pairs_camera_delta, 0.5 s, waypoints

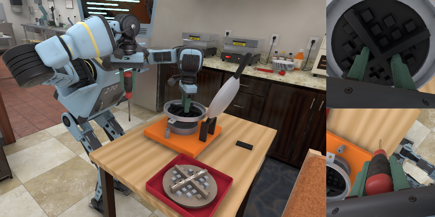R -129 -83 738, -4 90 42, -100 0 -9, 29. L 102 -4 921, -6 91 42, -20 -42 88, 37. Base. Camera 520, 5 -90 -42

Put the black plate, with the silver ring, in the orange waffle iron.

R: position x=+0 y=-1 z=+0 grip=-29 | L: position x=-7 y=+22 z=-2 rotation rx=-0.4 ry=+3.8 rz=+1.7 grip=-10 | base forward=+0 left=+0 turn_left=+0.0
